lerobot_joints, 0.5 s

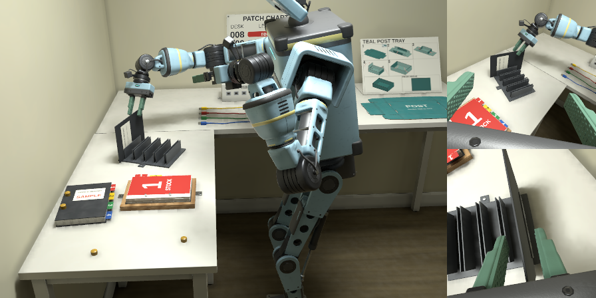R joints 82 27 -66 54 -85 69 -51, 647 -162 1007, 20 56 -81, 94 -34 0, 33. L joints 29 51 34 136 -71 83 -7, 322 286 1284, 54 -78 -32, -83 -55 -5, 110. Torso joints 507. Base. Camera 317 1637 1692, -1 -90 -43, -100 3 -2
{"right_j1.pos": 82.4, "right_j2.pos": 26.6, "right_j3.pos": -65.8, "right_j4.pos": 54.4, "right_j5.pos": -84.9, "right_j6.pos": 68.7, "right_j7.pos": -50.5, "right_grip.pos": 30, "left_j1.pos": 28.6, "left_j2.pos": 51.4, "left_j3.pos": 34.2, "left_j4.pos": 136.1, "left_j5.pos": -71.1, "left_j6.pos": 82.9, "left_j7.pos": -7.1, "left_grip.pos": 100, "t1.pos": 507.4, "forward.pos": 0.0, "left.pos": 0.0, "turn_left.pos": 0.0}

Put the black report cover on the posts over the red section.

{"right_j1.pos": 82.5, "right_j2.pos": 26.6, "right_j3.pos": -65.8, "right_j4.pos": 54.2, "right_j5.pos": -84.8, "right_j6.pos": 68.8, "right_j7.pos": -50.7, "right_grip.pos": 0, "left_j1.pos": 28.6, "left_j2.pos": 51.4, "left_j3.pos": 34.2, "left_j4.pos": 136.1, "left_j5.pos": -71.1, "left_j6.pos": 82.9, "left_j7.pos": -7.1, "left_grip.pos": 100, "t1.pos": 507.4, "forward.pos": 0.0, "left.pos": 0.1, "turn_left.pos": 0.0}
